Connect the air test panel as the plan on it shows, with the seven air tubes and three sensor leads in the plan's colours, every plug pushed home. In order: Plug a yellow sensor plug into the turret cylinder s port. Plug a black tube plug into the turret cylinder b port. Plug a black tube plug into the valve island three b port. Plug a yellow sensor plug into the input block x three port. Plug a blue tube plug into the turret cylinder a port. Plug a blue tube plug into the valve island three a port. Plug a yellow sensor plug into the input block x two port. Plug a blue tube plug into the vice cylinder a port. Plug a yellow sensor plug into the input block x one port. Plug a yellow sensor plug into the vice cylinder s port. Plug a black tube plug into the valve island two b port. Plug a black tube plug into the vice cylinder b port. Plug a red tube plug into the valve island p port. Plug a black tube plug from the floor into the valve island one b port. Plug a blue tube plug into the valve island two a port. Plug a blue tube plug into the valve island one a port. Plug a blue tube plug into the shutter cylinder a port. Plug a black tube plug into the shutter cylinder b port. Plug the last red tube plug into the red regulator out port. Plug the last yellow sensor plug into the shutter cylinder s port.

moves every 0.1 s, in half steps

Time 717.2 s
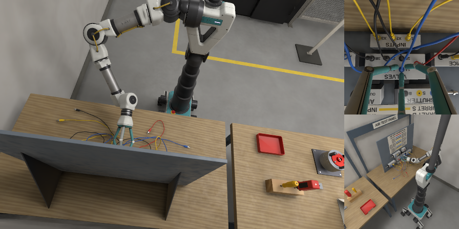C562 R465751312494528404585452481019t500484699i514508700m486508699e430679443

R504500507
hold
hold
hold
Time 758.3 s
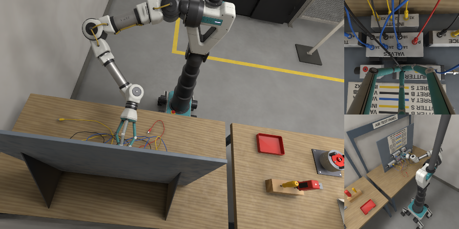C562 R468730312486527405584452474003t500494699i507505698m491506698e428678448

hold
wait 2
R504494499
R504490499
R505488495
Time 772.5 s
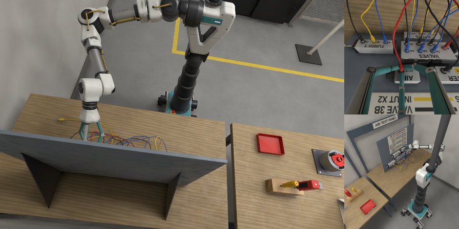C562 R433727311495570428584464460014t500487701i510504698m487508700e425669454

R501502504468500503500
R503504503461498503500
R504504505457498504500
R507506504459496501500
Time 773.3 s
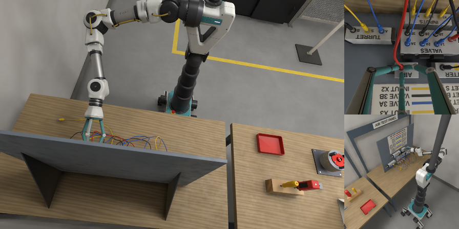C562 R433727310495535406586453478013t500487701i510505698m487508700e427683466

R502506506484498501500
R503502503490498501500
hold
hold
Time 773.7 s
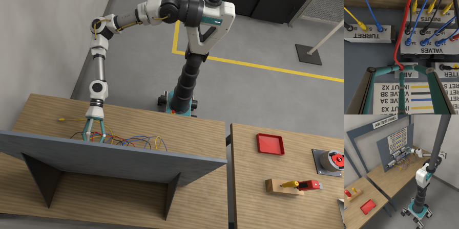C562 R433727311496528404586452482013t500487701i509506698m487508700e431693469

hold
Rt500507498i493491497
R503498503t500503499i497497499
R502504516t500499500i501500500
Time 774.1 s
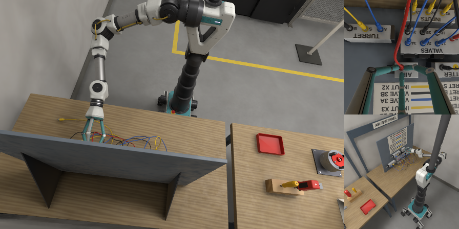C562 R433728311496528404586452482013t500487701i509507699m487508700e431694470

R501512527i501500500m499501500
R501514531t500498500i502500500m498501500
R501508525t500498500i502500500m497502500
R501502512t500497500i502501500m499501500
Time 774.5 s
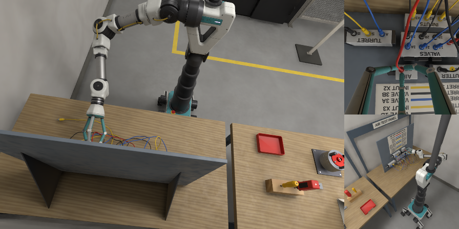C562 R433730315496528404586452482018t500485701i511507699m485509700e433696474

Rt500498499i502500500m501499500
Rt500500499
Ri501500500
hold
hold
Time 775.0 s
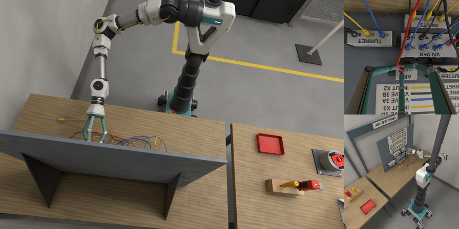C562 R433730315496528404586452483019t500483700i513508699m486509700e433696474

Rt500515497i483490493m517490493
hold
Rt500514497i485491494m517489493
Rt500515496i483491492m517490492
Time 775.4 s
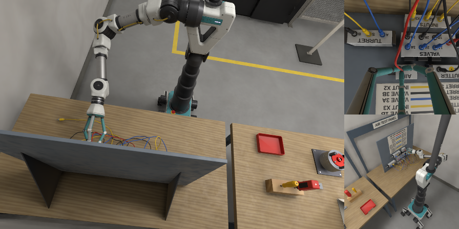C562 R433730315496527404586452483004t500493699i507503697m491505697e433696474

Rt500515495
R502500501
Ri483490491
hold
hold
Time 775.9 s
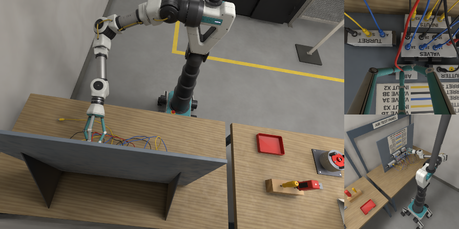C562 R433730316496527404586452483003t500494699i507504697m491506697e433697474

R504494501
R504490501
R503486497
R504488493
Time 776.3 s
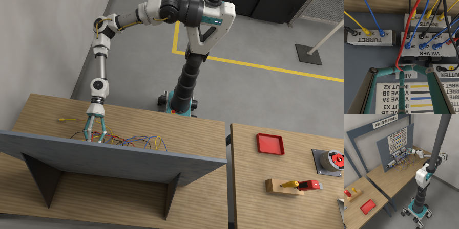C562 R433729316496527404586452483003t500495699i507504697m491505697e433696474

R503490489
R501494483
R500496479
R499496475
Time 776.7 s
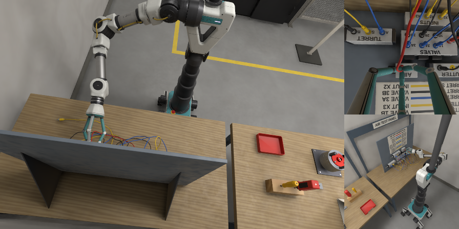C562 R433728314496527404586452483002t500495698i507504696m492506697e432695473

R501498475
R502498477
R500498477
R500498477
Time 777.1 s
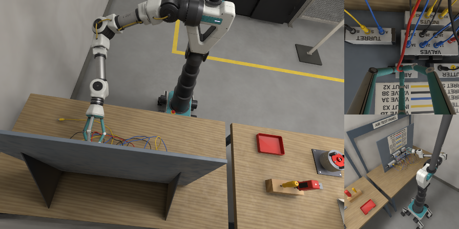C562 R433728314496527404586452483002t500494698i507503696m492505696e432695471

hold
hold
R501498487
R503498495
R503498503
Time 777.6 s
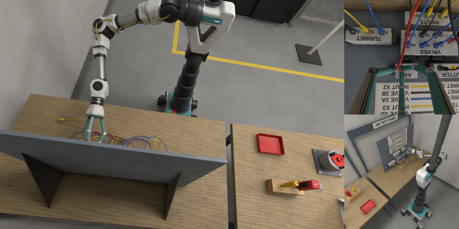C562 R433729314496528404586452483003t500494698i507503696m492505696e432695472

R504498507
R504496507
hold
R504496505m517490492
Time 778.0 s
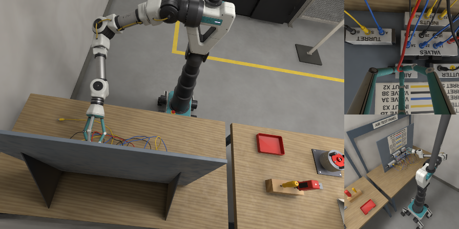C562 R433729314496527404586452483002t500495698i507504696m491506697e432695473

hold
hold
Rt500490501i507503503m496502503
Rt500483501i512507504m491505503
Rt500482501i513508504m489506503
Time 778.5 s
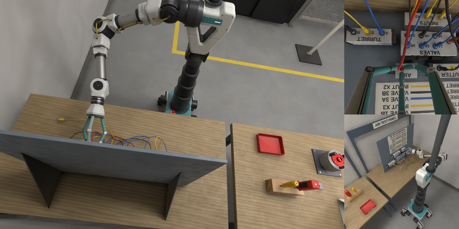C562 R433729315496528404586452483022t500482699i515509700m486509699e432695473

Rt500494500i506504501m494503501
R502494501t500502500i500500499m499500500
R502480508i498498499m502499500
R505462517502502499500
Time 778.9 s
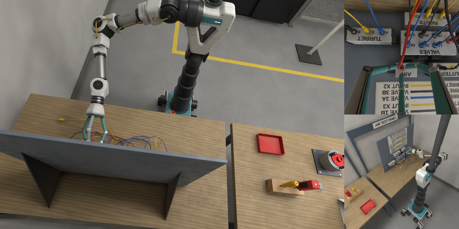C562 R433727315496528404586452483026t500481699i517510699m483510700e432694474

R507444525512502499500
R510436528523504500500
R506436529531506499500
R501448531535510498500
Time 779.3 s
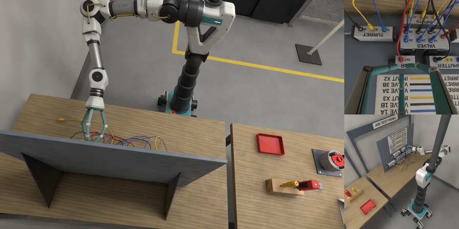C562 R434719319495537407585454476025t500481699i517509699m484510700e424670473

R490464538536516496500
R482480545534522496500
R472498549530530496500
R464514548522538498500
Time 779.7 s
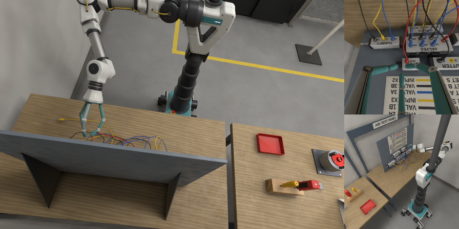C562 R429716327483556419579458455025t500481699i517509699m484510700e422655473

R457524546514544498500
R451530545508546500500
R450534543506546500500
R448534544504546501500
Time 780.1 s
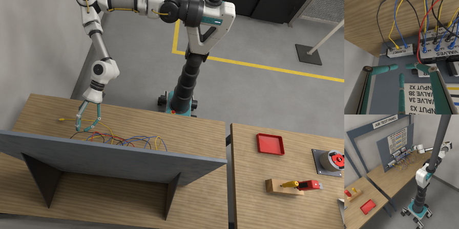C562 R419722336463561429564461434025t500481699i517509699m484510700e422657473

R448534542504546499500
R448534542504546499500
R448534542504546499500
R449534541504546499500
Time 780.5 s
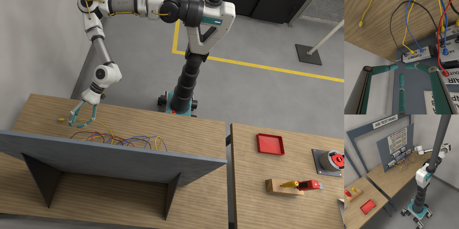C562 R408729344447562443543462418025t500481699i517509699m484510700e423664471

R447532540504546499500
R445534541504546499500
R445534541504546499500
R445534541504546499500
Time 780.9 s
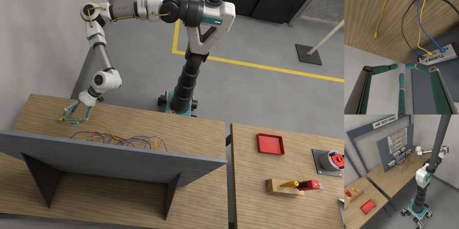C562 R397736352434564461519464409025t500481699i517509699m484510700e424673468

R444532539504546499500
R445534541503546497500
R443540541503546497500
R440550544503546497500
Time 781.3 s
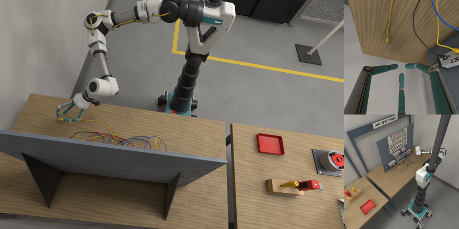C562 R387743360428566481493465406025t500481699i517509699m484510700e427682464

R436566545503544497500e519546472
R436580545501540498500
R440594544501532498500
R447604540502524499500
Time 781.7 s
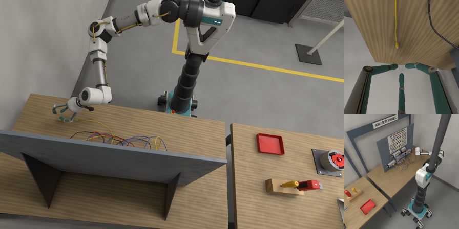C562 R375758368427568499471467410025t500481699i517509699m484510700e430690460

R456602535500514500500
R466592528500508500500
R477572521
R485550515
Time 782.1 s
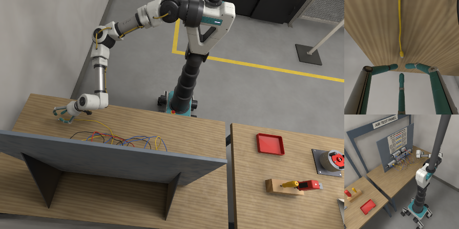C562 R369773373427568503466468412025t500481699i517509699m484510700e434697458

R494528508
R497510505
R503502503
hold
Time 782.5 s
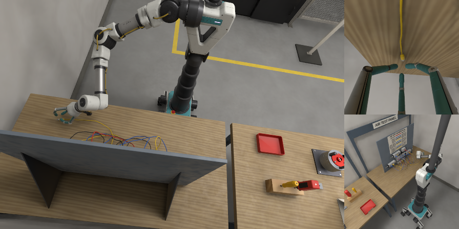C562 R368776373427568503467468412025t500481699i517509699m484510700e435699458

hold
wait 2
R497508503500494500500t500503500i497499500m502498500
R490522503500488500500t500504499i495498499m506497498
R487540504500484500500t500511496i486492495m515491494
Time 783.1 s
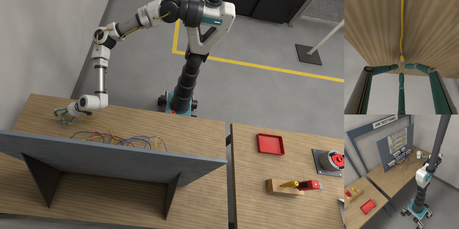C562 R368778373427568500469468411020t500484699i514508699m486508699e435699459

R487550504498484501500t500501499i498499499m503499499
R492546502498488501500t500505499i494496498m506496498
R499534502t500495502i507504503m492505503
R501518502t500496502
